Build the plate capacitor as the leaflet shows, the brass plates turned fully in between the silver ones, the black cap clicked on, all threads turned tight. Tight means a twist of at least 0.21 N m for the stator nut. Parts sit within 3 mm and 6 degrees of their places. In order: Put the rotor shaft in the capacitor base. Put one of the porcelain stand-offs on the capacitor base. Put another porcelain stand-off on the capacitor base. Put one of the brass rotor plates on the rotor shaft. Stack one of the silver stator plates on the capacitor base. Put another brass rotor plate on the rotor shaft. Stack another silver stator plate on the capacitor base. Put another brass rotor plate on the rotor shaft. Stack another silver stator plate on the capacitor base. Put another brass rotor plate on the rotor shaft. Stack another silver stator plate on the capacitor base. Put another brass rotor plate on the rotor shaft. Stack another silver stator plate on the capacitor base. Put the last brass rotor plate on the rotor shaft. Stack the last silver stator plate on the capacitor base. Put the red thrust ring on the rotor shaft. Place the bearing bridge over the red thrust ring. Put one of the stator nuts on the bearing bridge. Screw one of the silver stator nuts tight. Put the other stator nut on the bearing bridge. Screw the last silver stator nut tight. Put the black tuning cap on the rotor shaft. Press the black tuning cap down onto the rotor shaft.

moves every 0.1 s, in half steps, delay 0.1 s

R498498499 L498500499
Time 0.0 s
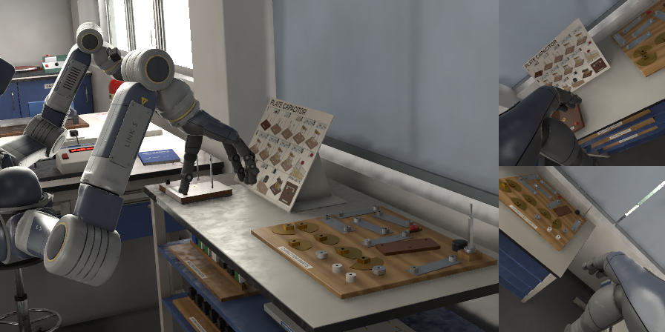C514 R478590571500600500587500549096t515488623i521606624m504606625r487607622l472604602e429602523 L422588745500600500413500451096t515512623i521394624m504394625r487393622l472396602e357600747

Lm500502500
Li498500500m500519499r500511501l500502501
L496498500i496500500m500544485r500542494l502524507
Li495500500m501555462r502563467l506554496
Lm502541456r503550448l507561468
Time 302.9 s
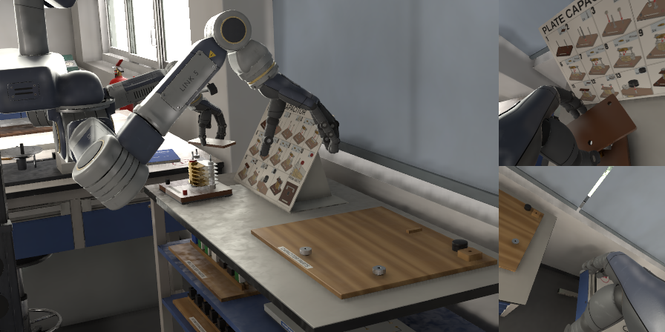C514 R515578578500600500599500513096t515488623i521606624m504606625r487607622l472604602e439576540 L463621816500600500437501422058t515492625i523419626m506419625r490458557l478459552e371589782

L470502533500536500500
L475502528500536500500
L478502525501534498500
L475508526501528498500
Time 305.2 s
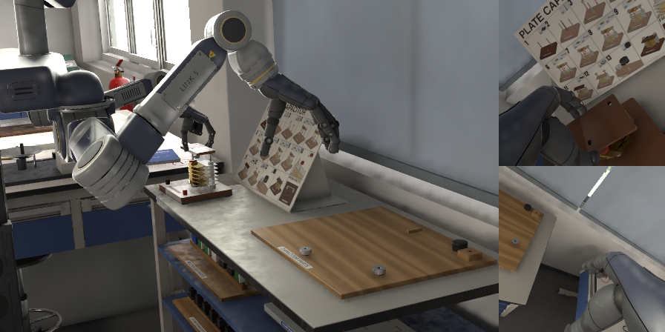C514 R515578578500600500599500514096t515488623i521606624m504606625r487607622l472604602e439576540 L452630831500600499410500456058t515492625i523419626m506419625r490458557l478459552e364594780

L499506497
L499506497
L498508499
L498508499
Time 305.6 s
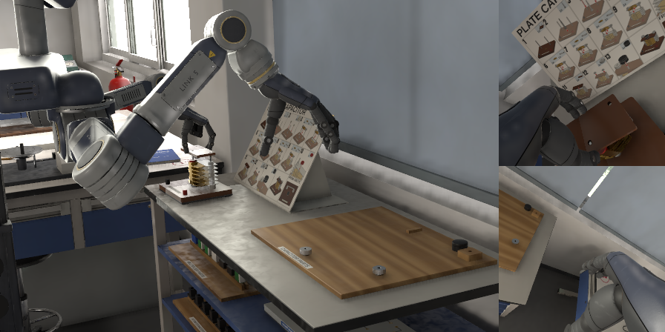C514 R515578578500600500599500513096t515488623i521606624m504606625r487607622l472604602e439576540 L452631831500600499410500456058t515492625i523419626m506419625r490458557l478459552e364595780

hold
hold
hold
L498506499
L498514499
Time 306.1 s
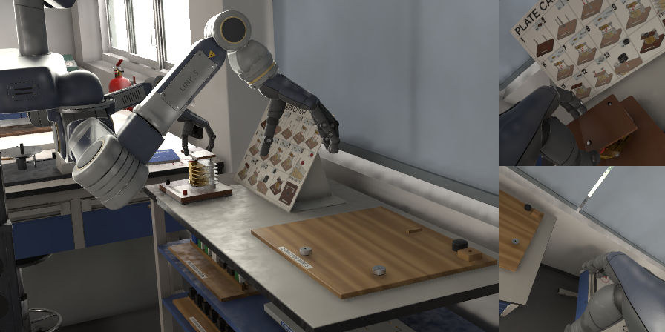C514 R515578578500600500599500513096t515488623i521606624m504606625r487607622l472604602e439576540 L452633831500600499410500456058t515492625i523419626m506419625r490458557l478459552e364596779

L498516499
L498512499
hold
hold
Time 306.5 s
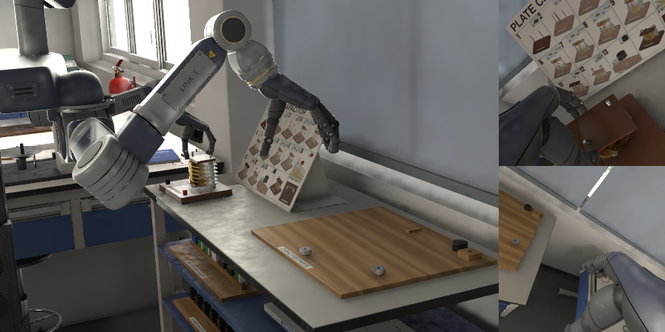C514 R515578578500600500599500514096t515488623i521606624m504606625r487607622l472604602e439576540 L452636831500600499410500456058t515492625i523419626m506419625r490458557l478459552e364598779

hold
L498500499
L497502501
L498502504
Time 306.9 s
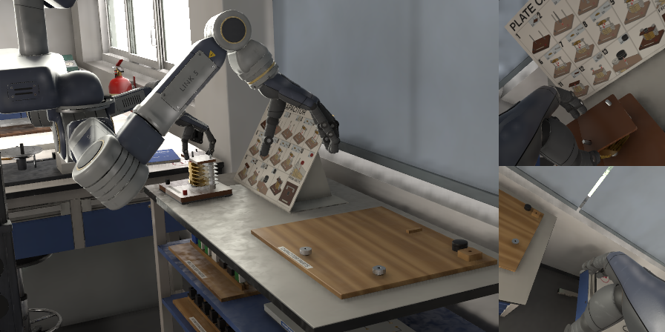C514 R515578578500600500599500513096t515488623i521606624m504606625r487607622l472604602e439576540 L452636831500600499410500456058t515492625i523419626m506419625r490458557l478459552e364598779

L500502504
L496502500t499491499i501503500
L493502497
L496502498
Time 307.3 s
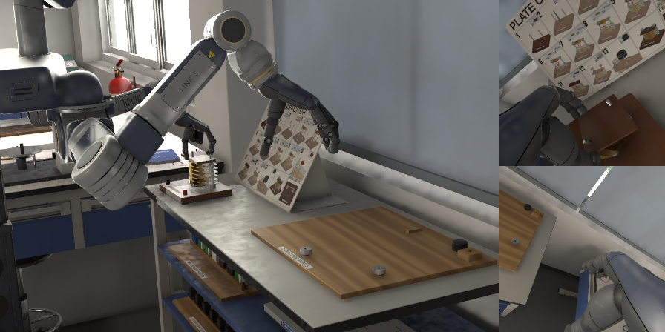C514 R515578577500600500599500513096t515488623i521606624m504606625r487607622l472604602e439576540 L452636831501600499410500456058t515492625i524419626m507419625r490458557l478459552e364598779

L504500500
L500500496499500502500
L494500493
L500502496
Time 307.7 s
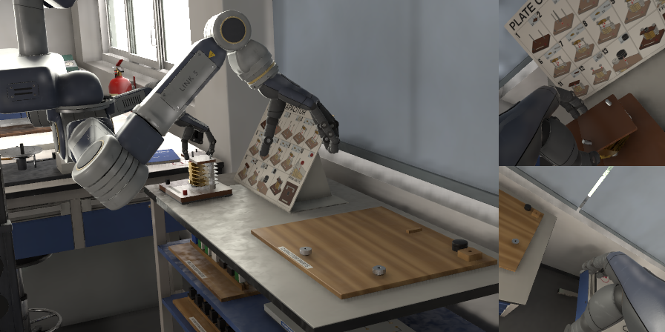C514 R515578578500600500599500514096t515488623i521606624m504606625r487607622l472604602e439576540 L452636831500600499410500456058t514492624i525419626m506419625r490458557l478459552e364598779

L505500498
L502500496t501492500
L496500494
L499500497
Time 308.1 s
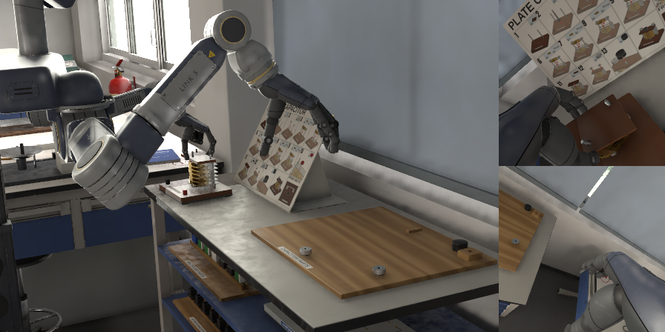C514 R515578578500600500599500514096t515488623i521606624m504606625r487607622l472604602e439576540 L452636831500600499410499456058t514492624i525419626m506418625r490458557l478459552e364598779

L504500500
L502500501
L497500501
L496500500
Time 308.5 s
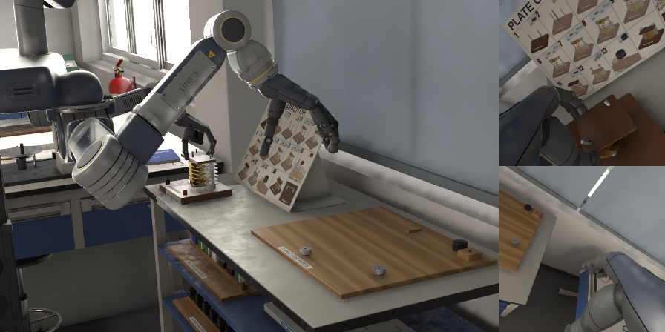C514 R515578578500600500599500514096t515488623i521606624m504606625r487607622l472604602e439576540 L452637831500600499410499456058t514492624i525419626m506419625r490458557l478459552e365598779

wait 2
Lt501493500i499503500m500502500
Lt500498500i500501500m500501500
Lt500501500i500499500m500499500
Lt500502500i500498500m500498500
Lt500503500i500497500m500497500
L498498499t500504500i500496500m500496500
Lt500503500i500494500m500495500r500500503l500501502
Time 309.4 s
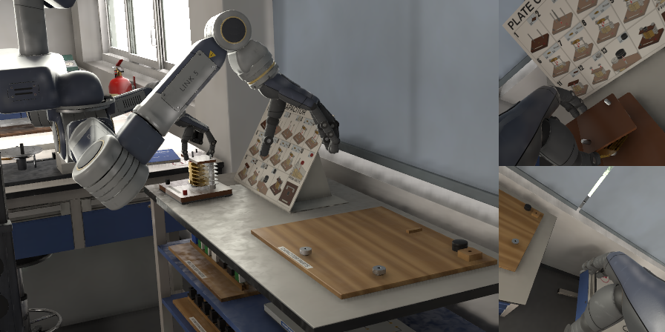C514 R515578578500600500599500513096t515488623i521606624m504606625r487607622l472604602e439576540 L452637831500600499410499456062t515494624i524416626m506416625r490458557l478459552e365598779

Lt500501500m500496500r500500504l501502506
Lr500501503
Li499499499r500501502l500501503
L498492499r500502504l500500502
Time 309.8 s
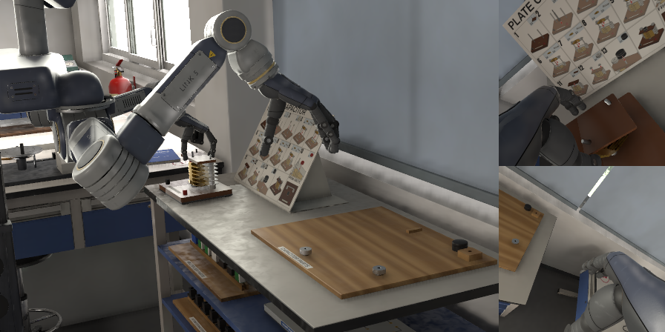C514 R515578578500600500599500514096t515488623i521606624m504606625r487607622l472604602e439576540 L452637831500600499410499456070t514496624i525411626m506412625r490458561l479461556e365598779

L498468499l500500502e499480506
L501444492r500501503e498466510
L516438463500504500500r500500502
L532450431500510500500
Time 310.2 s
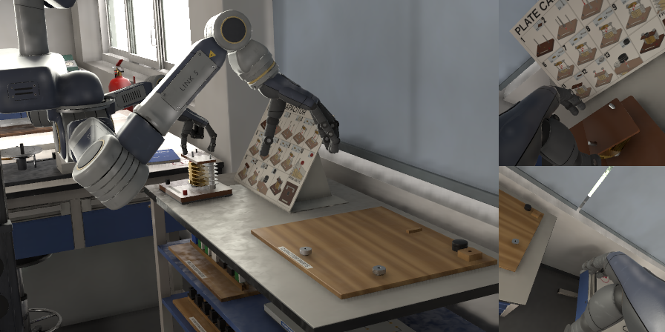C514 R515578578500600500599500514096t515488623i521606624m504606625r487607622l472604602e439576540 L452630830500600499410499456070t514496624i524410625m506411625r490460565l478461559e364594780

L541472411500514500500
L544492403500516500500l500500501e509504500
L545504400500518500500e513508499
L545506400500518500500e520508500
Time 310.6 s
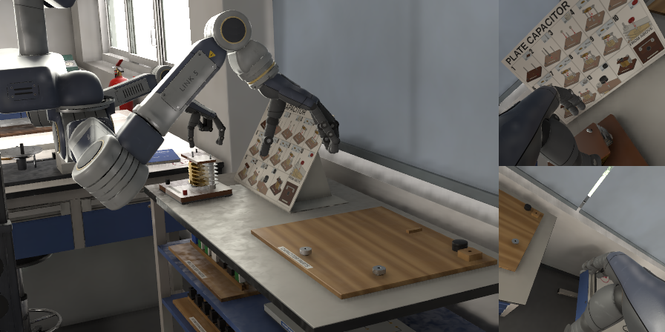C514 R515578578500600500599500513096t515488623i521606624m504606625r487607622l472604602e439576540 L460624813500600499406499465070t514496624i524410625m506411625r490460566l478461559e365593780

L545506400498516499500e526508500
L548508399498516499500e532506501
L547508401500516500500e539506500
L545508400500516500500e542504499
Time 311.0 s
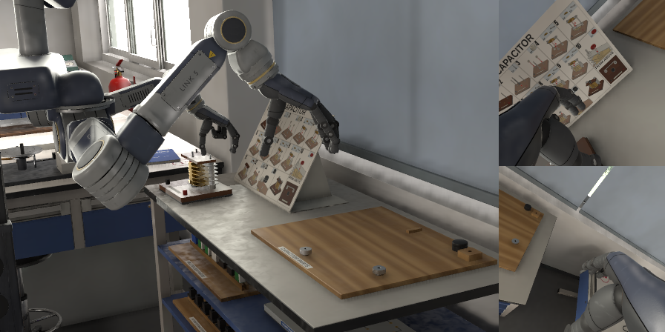C514 R515578578500600500599500513096t515488623i521606624m504606625r487607622l472604602e439576540 L471626791500600499403499477070t514496624i524410625m506411625r490460566l478461560e370595780

L545508402500516500500e546502498
L545510402500516500500e552504496
L545510400501516498500e555504493
L545512400499518497500e561504489
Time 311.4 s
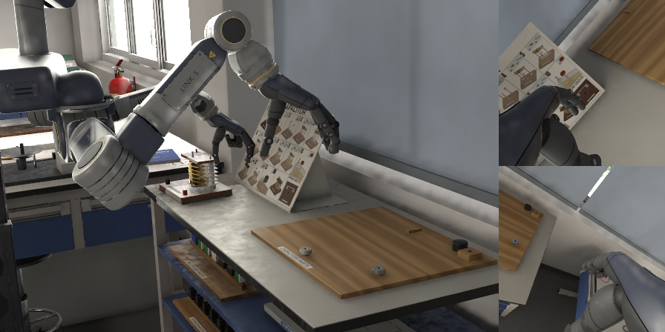C514 R515578578500600500599500513096t515488623i521606624m504606625r487607622l472604602e439576540 L481628769499600500401499489070t514496624i524410625m506411625r490460566l478461560e381595780

L545514402498516499500e565502487
L545514402500516500500e569502482
L547514402500516500500e571504476
L545516402500516500500e571504472
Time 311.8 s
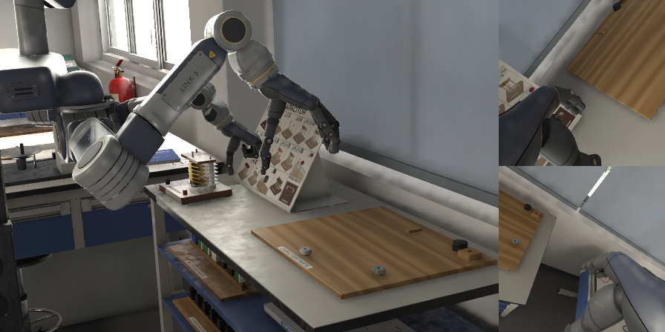C514 R515578578500600500599500513096t515488623i521606624m504606625r487607622l472604602e439576540 L491631747499600500400499502070t514496624i524410625m506411625r490460566l478461560e394596777

L545516402501516498500e570500469
L544518403501516498500e570498465
L544518403499516497500
L544520403498516499500
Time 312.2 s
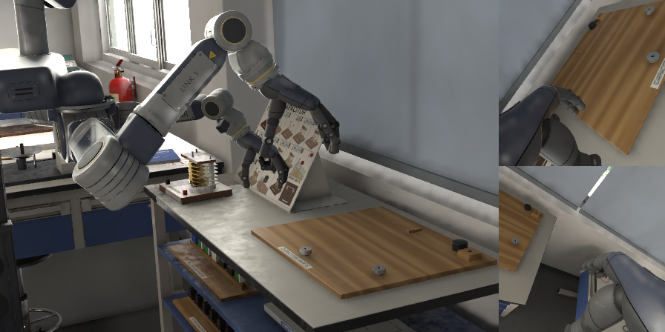C514 R515578577500600500599500513096t515488623i521606624m504606625r487607622l472604602e439576540 L502635725499600500401499514070t514496624i524410625m506411625r490460566l478461560e410596770

L544522403500516500500
L544522403501516498500e564498443
L544522403499516497500e562496437
L543524405499516497500e558498431
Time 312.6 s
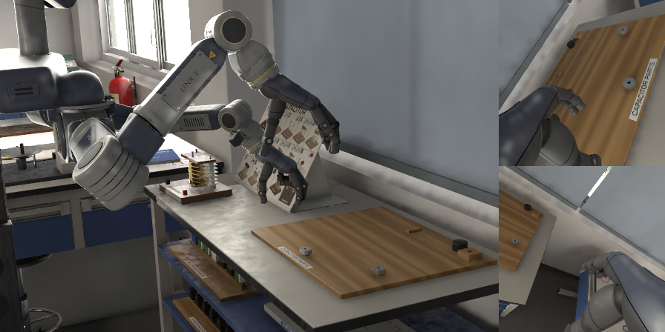C514 R515578577500600500599500513096t515488623i521606624m504606625r487607622l472604602e439576540 L512640703499600500404499526070t514496624i524410625m506411625r490460566l478461560e425596758

L540528406501518498500
L538532412501518498500
L530540435
L517544461498504499500
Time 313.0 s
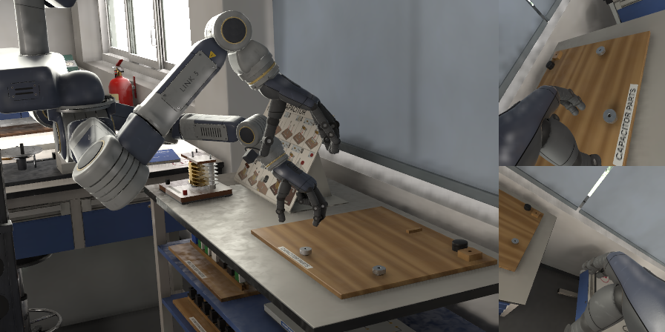C514 R515578577500600500599500513096t515488623i521606624m504606625r487607622l472604602e439576540 L522646682499600501408499539070t514496624i524410625m506411625r490460566l478461560e436597741

L506528485
L499508497499500497500
hold
hold
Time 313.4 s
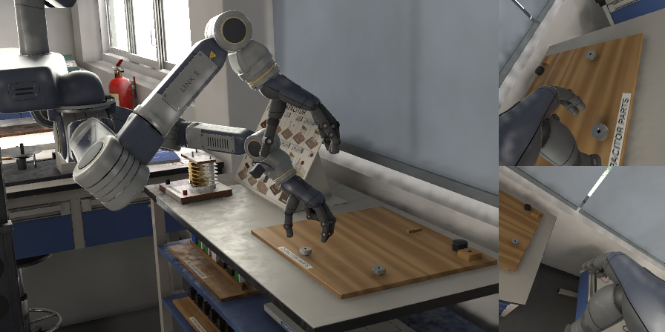C514 R515578577500600500599500513096t515488623i521606624m504606625r487607622l472604602e439576540 L524652677500600500409500541070t514496624i524410625m506411625r490460566l478461560e438599735

hold
hold
hold
L498498504
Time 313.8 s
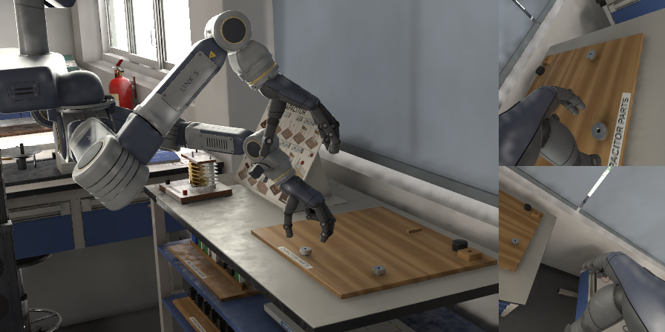C514 R515578577500600500599500514096t515488623i521606624m504606625r487607622l472604602e439576540 L524653677500600500409500540070t514496624i524410625m506411625r490460566l478461560e438599736

hold
hold
hold
L493512491t501491500i500510500m500508500
L488526482t501487500i500514500m500512500
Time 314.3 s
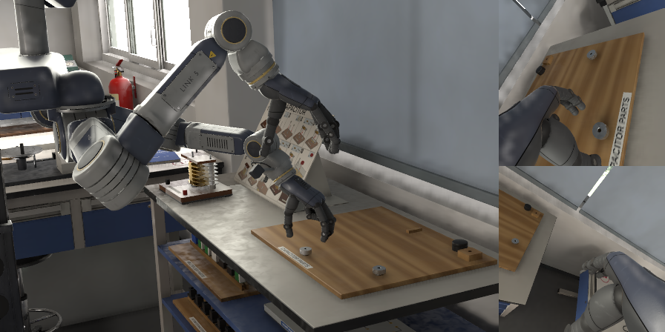C514 R515578577500600500599500513096t515488623i521606624m504606625r487607622l472604602e439576540 L525652677500600500409500540070t514496624i524410625m506411625r490460566l478461560e438599736

L489534484t500488500i500513500m500512500e500510489
L494530493t500489500i500505500
L496518498t500497500i500504500m500505500
Lt500498500i500503500
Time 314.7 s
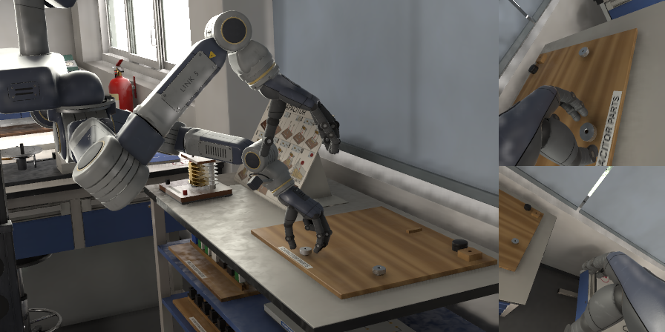C514 R515578577500600500599500513096t515488623i521606624m504606625r487607622l472604602e439576540 L523659674500600500409500540043t515483624i524424625m506424625r490460566l478461560e438602734

Lt500501500i500500501m500501500
Lt500495499i500502500m500502499r500500499l501500498
Lt500496500i500505500m500505500r500500501l501500500
Lt500496500m500504500r500500501
Lt500497501i500505500m500504501r500500501
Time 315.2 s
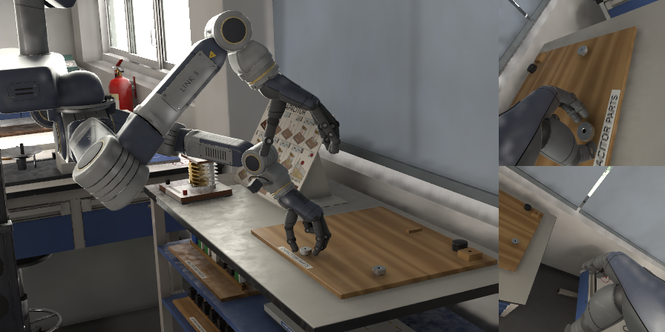C514 R515578577500600500599500514096t515488623i521606624m504606625r487607622l472604602e439576540 L523660674500600500409500540035t515478624i524428625m506429625r490460566l479461559e438602734

Lt500496500i500505500m500504500
Lt500496500i500505500m500504500
Lt500495500i500505500m500505500
Li500505500m500505500
